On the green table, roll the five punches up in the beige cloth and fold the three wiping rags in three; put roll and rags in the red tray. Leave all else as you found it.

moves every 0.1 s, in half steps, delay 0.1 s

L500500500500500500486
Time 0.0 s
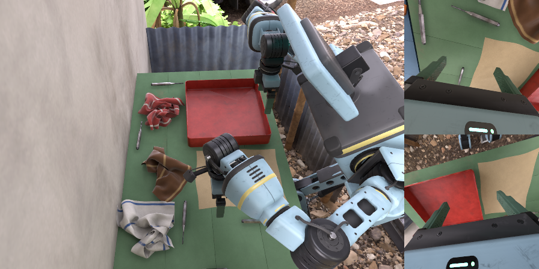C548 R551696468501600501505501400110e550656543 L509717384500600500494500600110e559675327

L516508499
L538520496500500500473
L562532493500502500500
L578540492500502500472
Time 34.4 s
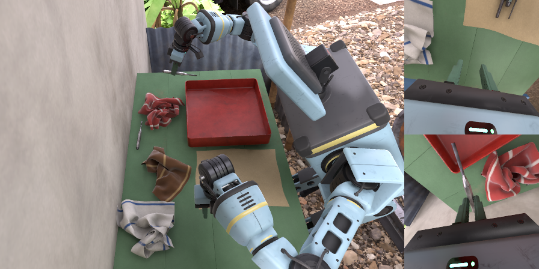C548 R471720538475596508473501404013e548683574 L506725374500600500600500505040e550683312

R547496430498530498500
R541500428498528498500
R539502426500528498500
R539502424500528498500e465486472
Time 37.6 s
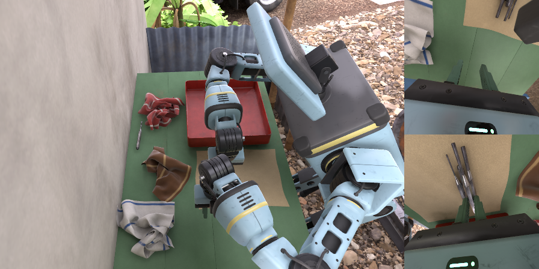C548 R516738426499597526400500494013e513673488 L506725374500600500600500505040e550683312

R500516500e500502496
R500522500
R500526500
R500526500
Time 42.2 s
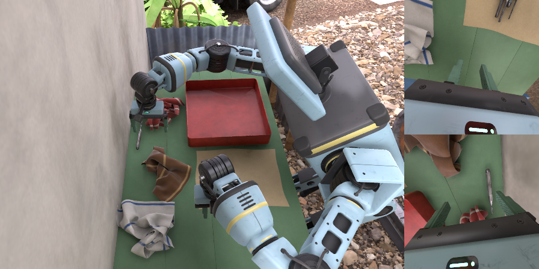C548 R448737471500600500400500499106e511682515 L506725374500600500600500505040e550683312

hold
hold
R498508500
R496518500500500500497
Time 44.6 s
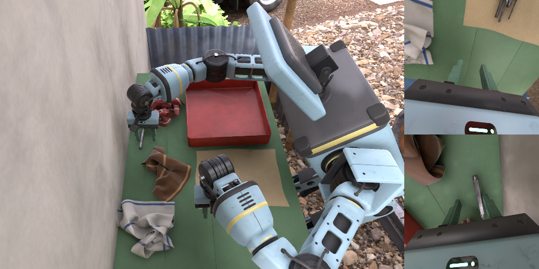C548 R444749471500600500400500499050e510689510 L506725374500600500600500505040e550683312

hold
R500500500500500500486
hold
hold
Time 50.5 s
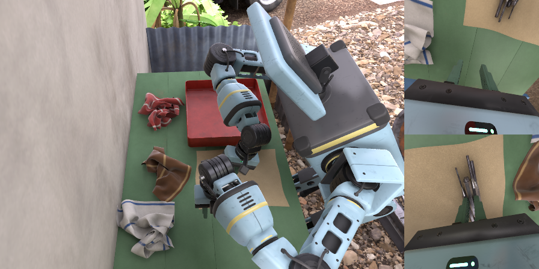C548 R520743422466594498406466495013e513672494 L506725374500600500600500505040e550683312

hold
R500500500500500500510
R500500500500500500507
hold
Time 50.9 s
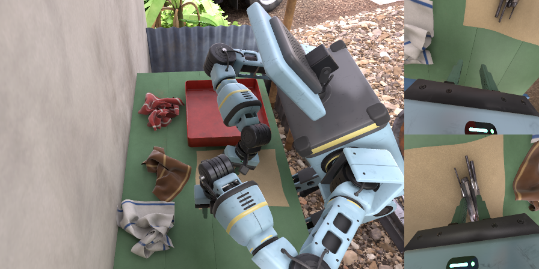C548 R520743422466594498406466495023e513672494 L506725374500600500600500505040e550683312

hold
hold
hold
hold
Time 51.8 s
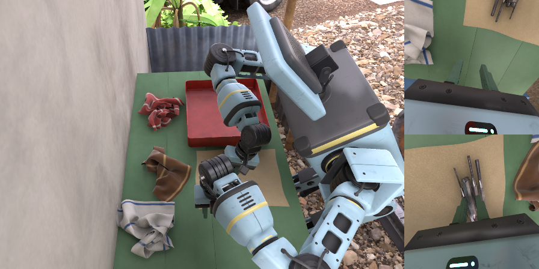C548 R520743422466594498406466495020e513672494 L506725374500600500600500505040e550683312

R504476500 L496500506500500500497
R506470502 L496500510
R506468504500500500503 L496500510500500500497
R504468504e508474504 L493500512
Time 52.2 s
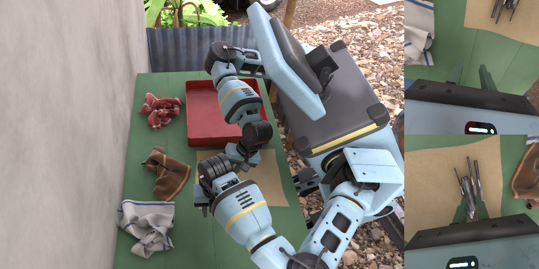C548 R521738422466594498406466495021e513669495 L505725376500600500600500505036e548683313

R502470504e508474506 L489500514
R492474510500500498500e503486516 L483500519
R477480519500500492500e496502534 L477502529500500500497
R457484532501500486500e496506552 L466502539
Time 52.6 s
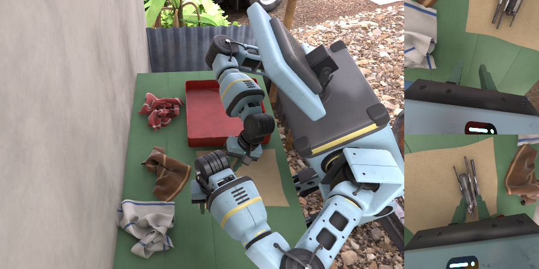C548 R520732424467594498406467495023e514666499 L502725379500600500600500505033e544682317

R440486541501500482504e495512566 L458502544
R430486549501500478500 L452502548
R422486553501500476506 L450504552
R420488552501500476500 L450504552
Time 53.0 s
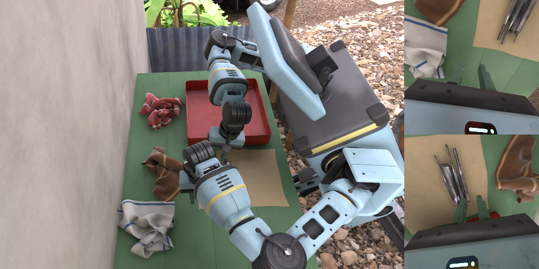C548 R506729434482598499402482495023e513670513 L492726389500600500600500505033e534682328

R426488551501500478507 L452502548500500500497
R438488543501500482500 L458502540
R452492534501498486500 L469502531
R473496517 L483502517500500502500
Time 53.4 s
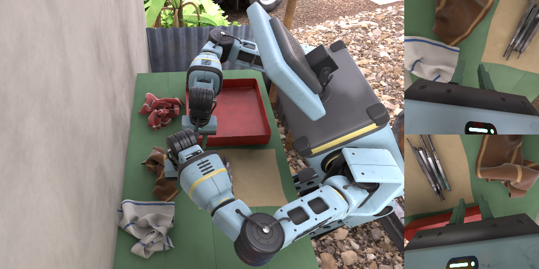C548 R491727444498600499400498495030e513673519 L482726399501600500600499505030e527682338

R492498506500500498500
R500500500
hold
hold
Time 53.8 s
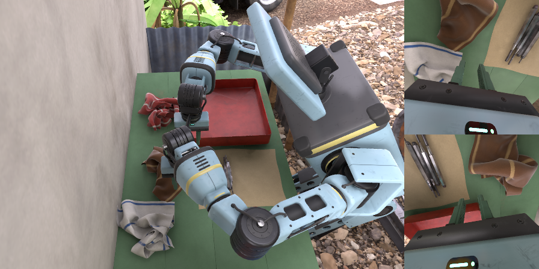C548 R489726446500600500400500494030e513674519 L481727400500600500600500505030e527682339

R500500498
hold
hold
hold
B498500500
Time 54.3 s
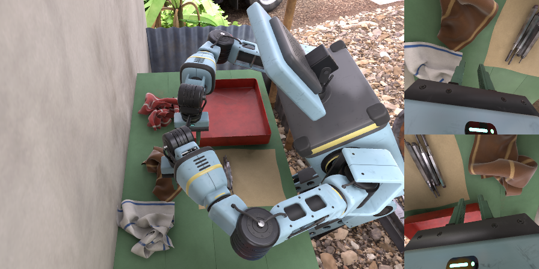C548 R489726445500600500400500494030e513674519 L481727400500600500600500505030e527682339

B494500500
B491500500
L502498500
B498500500
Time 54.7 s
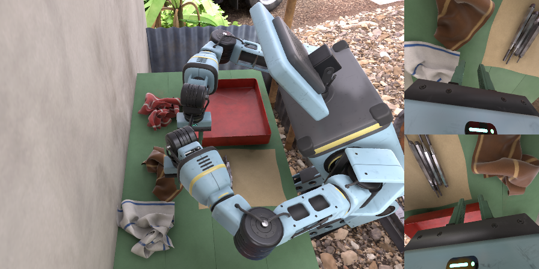C548 R492726446500600500400500494030e516674519 L484726400500600500600500505030e529682339

B499500500
B498500500
B497500500
B496500500
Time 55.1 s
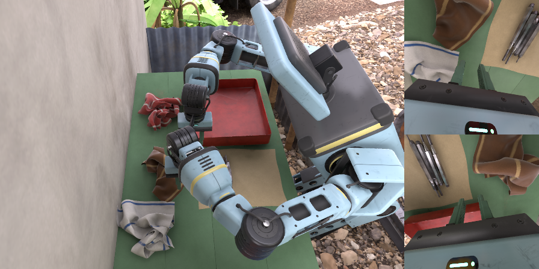C548 R492726446500600500400500494030e516674519 L485726400500600500600500505030e530682339

B495500500
B494500500
B494500501
B493500501
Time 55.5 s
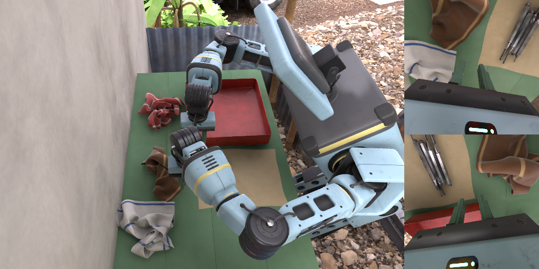C548 R495726446500600500400500494030e519674519 L487726400500600500600500505030e533682339

B492500500
B491500500
B491500500
B491500500
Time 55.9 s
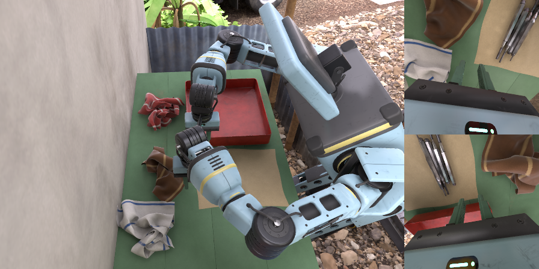C548 R498726446500600500400500494030e523674519 L491726400500600500600500505030e537682339

B490500500
B490500500
B490500500
B489500501
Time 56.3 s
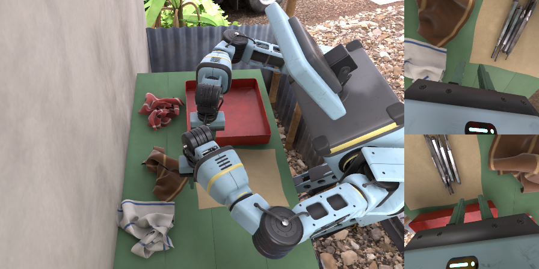C548 R503726446500600500400500494030e527674519 L495726401500600500600500505030e541682340

B489500501
B489500500
B490500500
B490500500
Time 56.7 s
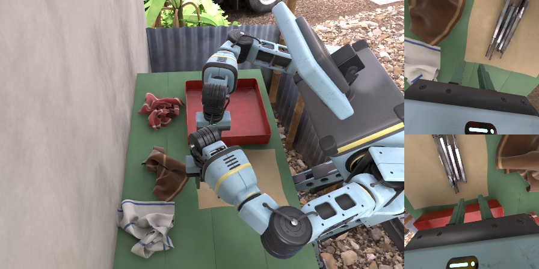C548 R508726446500600500400500494030e532674519 L500726401500600500600500506030e546682340

B490500500
B490500500
B491500500
B491500500
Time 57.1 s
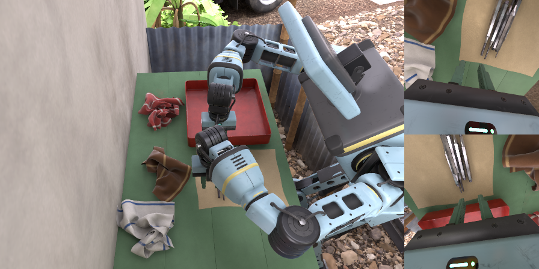C548 R512726446500600500400500494030e536674520 L504726401500600500600500506030e550682340

B492500501
B492500501
B493500500
B494500500
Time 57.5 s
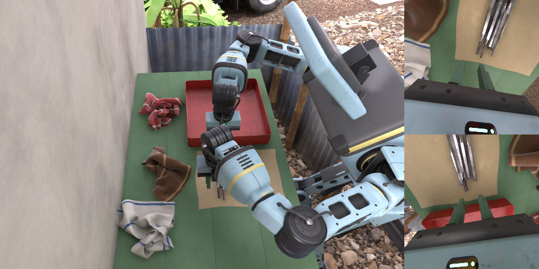C548 R515726446500600500400500494030e539674520 L508726401500600500600500506030e554682340

B495500500
B495500500
B496500500
B497500500
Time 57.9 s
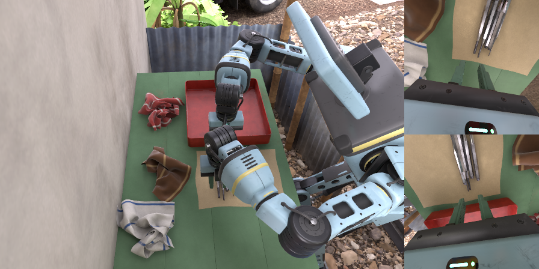C548 R517726446500600500400500494030e541674520 L510727401500600500600500506030e556682340

B498500500
hold
hold
hold
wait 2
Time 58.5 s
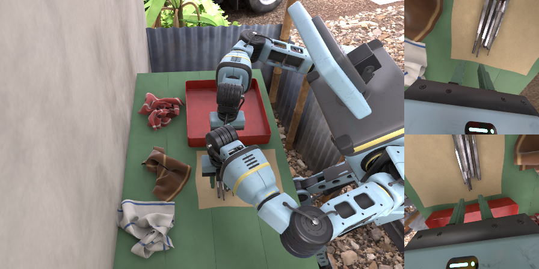C548 R518726446500600500400500494030e542674520 L510727401500600500600500506030e556682340

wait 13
R474520497 L486518505
R446540493 L469538511
R428556490 L457552514
R422560490 L453558516
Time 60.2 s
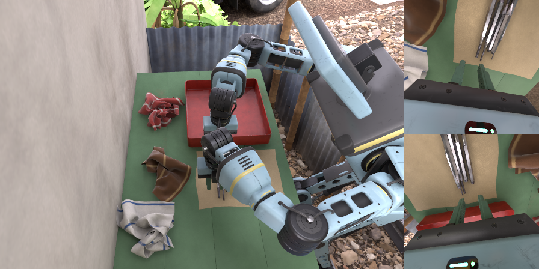C548 R508734445501600500400501494030e540678515 L505733403500600500600500506030e554686344

R434556491 L461554514
R454548494 L474544509
R476534497500502502500 L486532505
R492524498 L496524502
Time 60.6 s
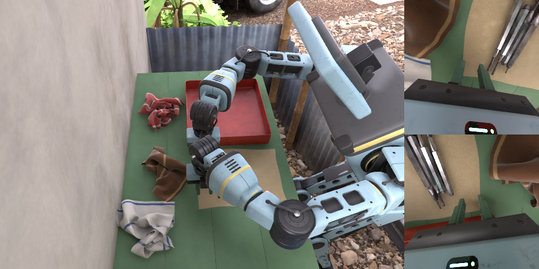C548 R498745444501600500400501494030e539685509 L498744405500600500600500506030e551691349

R498520500 L500518500
R500518500 L500518500
R500512500 L500514500e500500500
R500510500 L500510500
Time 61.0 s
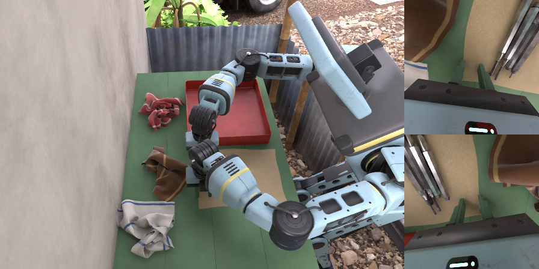C548 R498748444500600500400500495030e539687509 L498747405500600500600500506030e551693349

L500504500
L500504500500500500497
hold
hold
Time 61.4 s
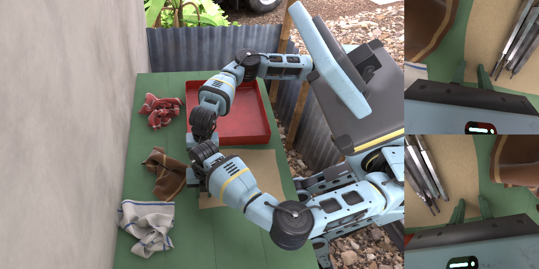C548 R498749444500600500400500495030e539687509 L498747405500600500600500506027e551692349

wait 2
R500502500
R502502500
R502504500
R502504500
R502504500500500500497
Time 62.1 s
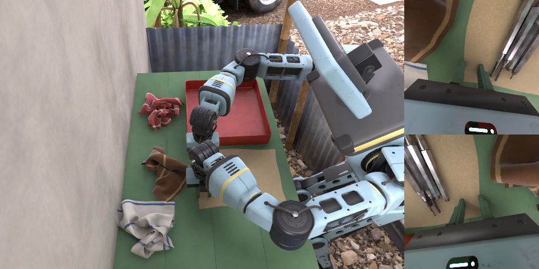C548 R498749444500600500400500495030e539687509 L498747405500600500600500506027e551692349

hold
hold
hold
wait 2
R502504500500500500496 L502504500500500500496
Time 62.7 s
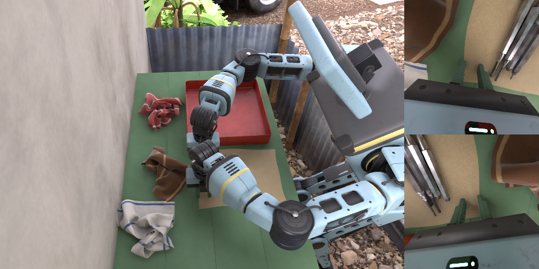C548 R498749444500600500400500495027e539687509 L498747405500600500600500506027e551692349

R504504500500500500490 L504504500500500500490
L504504500
R504504500500498500497 L504504500500500498497
L506504500
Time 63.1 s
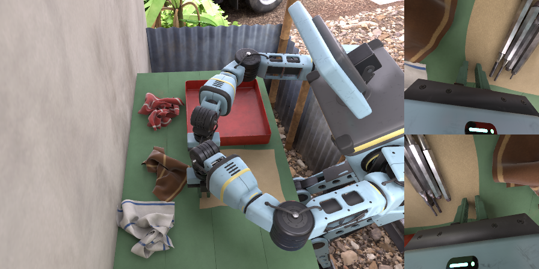C548 R499749444500600500400500495015e539687510 L499747405499600500600501506014e552692349

R504504500502500500496 L506504500500500500495
R504504500 L506504498
R504504500500500500496 L504504498500500498497
R504504502 L504504498
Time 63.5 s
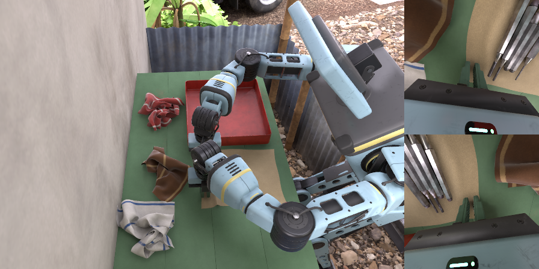C548 R500749444500600500400500494009e539687510 L500747405499600500600501506003e552692348

R504504502 L506504500500500500495
R506504500 L506504500
R506504500 L504504498
hold
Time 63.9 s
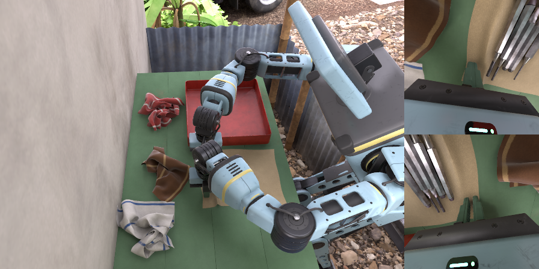C548 R501749444500600500400500494009e539687511 L501747405499600500600501506000e552693348

L502504498
hold
hold
R500498502 L502498500500500498510
R502492502 L502492500500500498523
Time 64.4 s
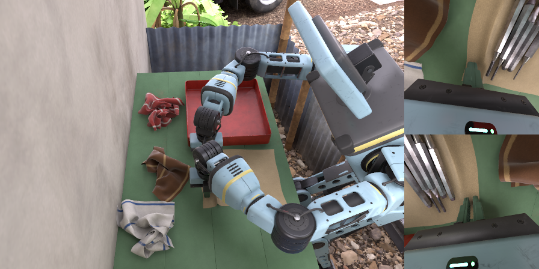C548 R501749444500600500400500494009e539687511 L501747405500600500600500506003e552693347

R502486500 L500484500
R504484500 L502480500500500500518
R504484500500500500495 L502480500
R502484500 L502482500500500500509
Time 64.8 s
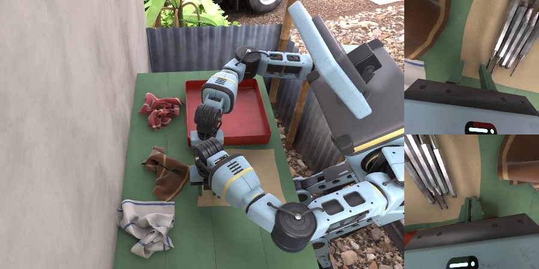C548 R502746444500600500400500495005e539685511 L502743405500600500600500506035e552691347

R502486500 L500484500
R502488500 L500488500
L500492500
R500498500
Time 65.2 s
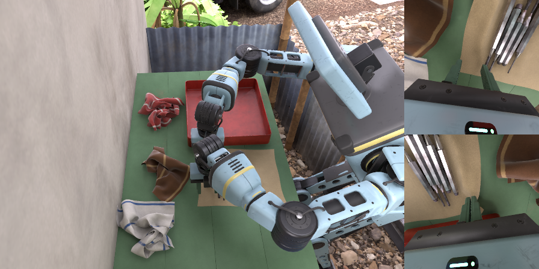C548 R502743444500600500400500495002e539684511 L502741405500600500600500506045e552690347

hold
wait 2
L500508500
L500518500500500500497
L500524500
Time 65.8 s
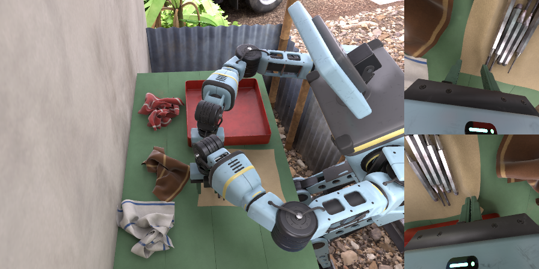C548 R502743444500600500400500495002e539684511 L502742405500600500600500506042e552691347

L500526500
L502524500
L500520500
L500510500
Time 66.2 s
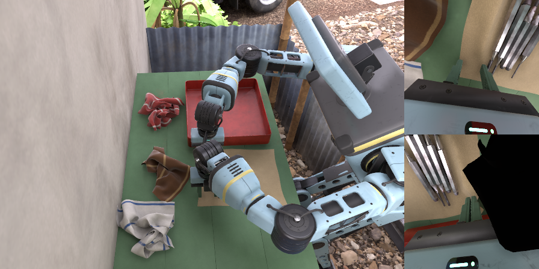C548 R502743444500600500400500495002e539684511 L502747405500600500600500506042e552693347

hold
hold
L500504500500500500495
Le498494502
hold
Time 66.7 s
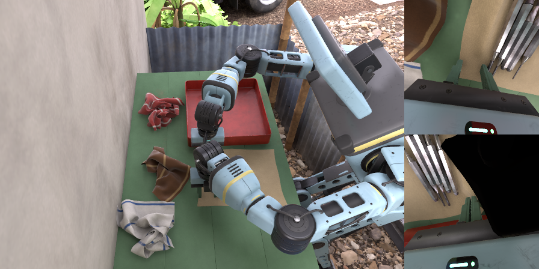C548 R502743444500600500400500495002e539684511 L502747405499600500600501506037e552693347

hold
hold
L502504500500500500496
hold
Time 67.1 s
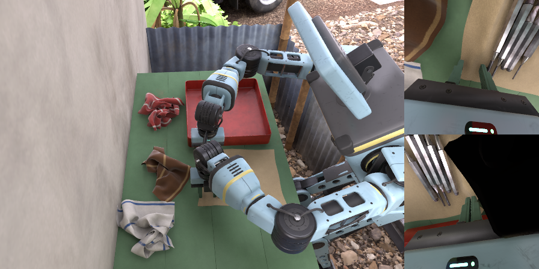C548 R502743444500600500400500495002e539684511 L502747405499600500600501506033e552692347

hold
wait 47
L502504500500502498495
hold
L502504500500500500500
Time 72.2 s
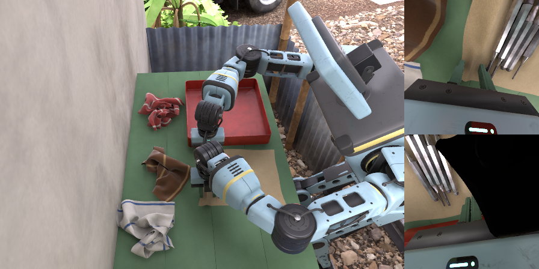C548 R502743444500600500400500495002e539684511 L502747405500600500600500505028e552692347

hold
L502504500500500500495
hold
hold
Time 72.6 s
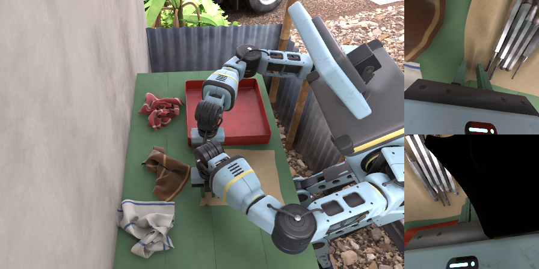C548 R502743444500600500400500495002e539684511 L502747405499600500600501505023e552692347

hold
L502504498500500498495
hold
hold
hold
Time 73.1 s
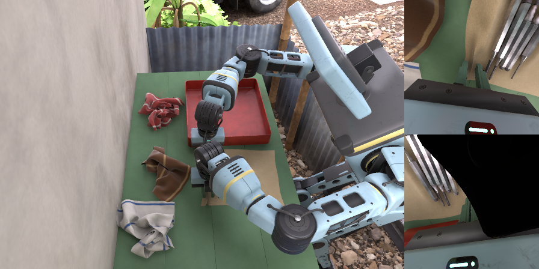C548 R502743444500600500400500495002e539684511 L502747405500600500600500505018e552692347

L500504500500500500496
hold
L502504500
hold
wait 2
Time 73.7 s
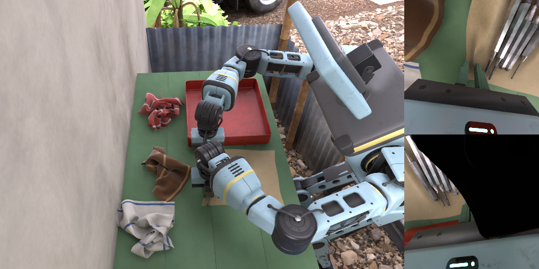C548 R502743444500600500400500495002e539684511 L502747405499600500600501505014e553692347

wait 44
L502504500500500498495
hold
hold
hold
L502504500500500500497
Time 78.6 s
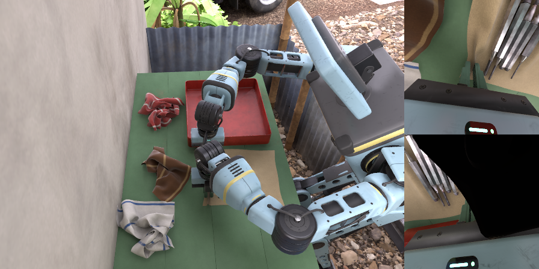C548 R502743444500600500400500495002e539684511 L503747405500600500600500505008e553692347

hold
L500504500500500500505
hold
L502504500500500498495
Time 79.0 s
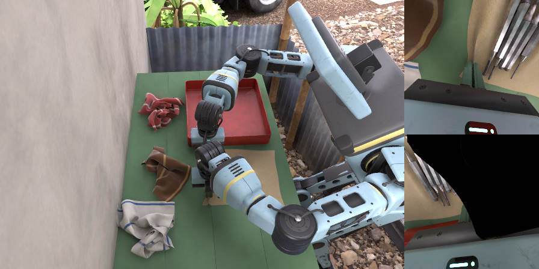C548 R502743444500600500400500495002e539684511 L503747405499600500600500505004e553692346

hold
L502504500500500500500
hold
hold
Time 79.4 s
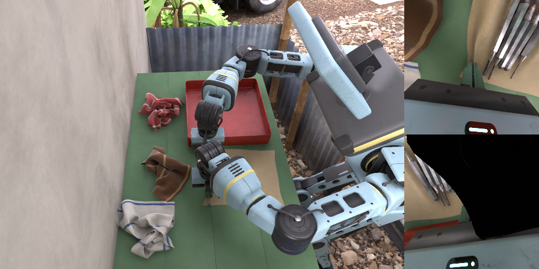C548 R502743444500600500400500495002e539684511 L503747405500600500600500505002e553692346

hold
R500498500 L502496500
L504488500
R502496500 L504478500
R504496500 L506476500
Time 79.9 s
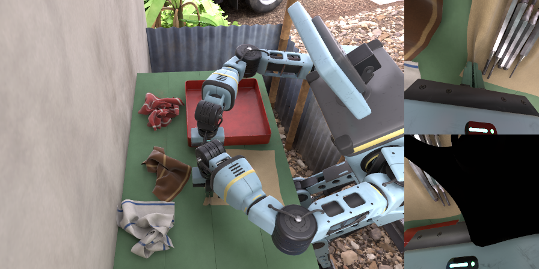C548 R502743444500600500400500495002e539684512 L503746405500600500600500505002e553691346

R506496500 L508476500
R506496500 L508478498
R508494500500500502500 L508482498500500502500
R510492500500500504500 L512486501500500504500
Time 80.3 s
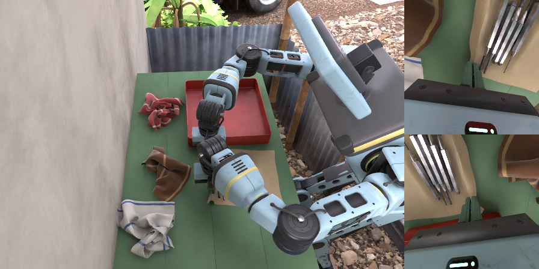C548 R503742444500600500400500495002e539683513 L505741405500600500600500505002e553689345

R512490501500500508500e503482512 L514488501500500508500
R516490501500500510500 L516488501500500510500
R518490501499500512500 L518488501499500512500
R518490501499500514500 L518490501499500514500
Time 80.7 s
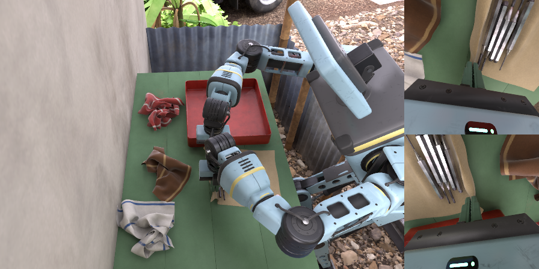C548 R507740444493600500400493495002e540680516 L508738406493600500600507505002e555688341

R518492503499500514500 L518492501499500514500
R518496501499500514500 L520494501499500514500
R520498501499500514500 L522498501499500514500
R522500501499500514500 L520500501499500514500
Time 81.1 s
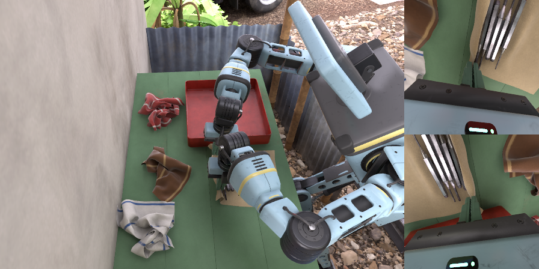C548 R510738444482598499402482495002e541677519 L513737406482598499598518505002e557687337

R522504501499500514500 L522502501499500514500e509494486
R522504501501500514500 L524504499499500514500e511492483
R524504501501500516500 L524504499499500516500
R524504501499500516500 L524502501499500516500
